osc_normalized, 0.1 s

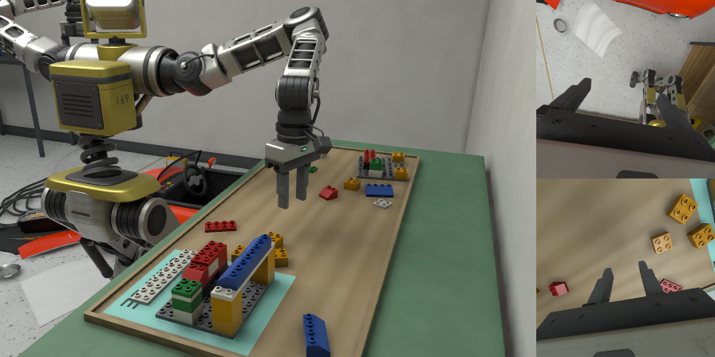R -168 -562 902, 1 1 -100, -93 36 0, 44. L 289 364 1074, 0 0 -100, 0 -100 0, 110. Base. Camera -951 -834 1272, 86 36 -37, 38 -92 0

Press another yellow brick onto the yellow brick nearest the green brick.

[-0.121, 0.017, -0.038, 0.000, 0.002, 0.072, 0.21, 0.000, 0.000, 0.000, 0.000, 0.000, 0.000, -1.00, 0.000, 0.000, 0.000]
